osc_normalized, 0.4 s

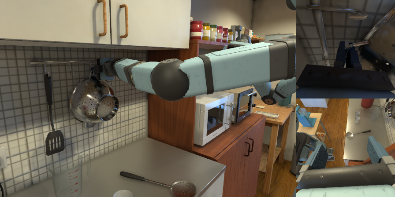R 444 -88 546, -8 90 -42, 98 16 15, 94. L 906 404 470, 99 1 -13, -13 9 -99, 7. Camera 81 954 541, 65 -73 -21, -75 -67 1

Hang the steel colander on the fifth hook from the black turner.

[0.000, 0.000, 0.000, 0.000, 0.000, 0.000, -1.00, -0.066, 0.000, 0.102, -0.123, -0.047, -0.014, 1.00]
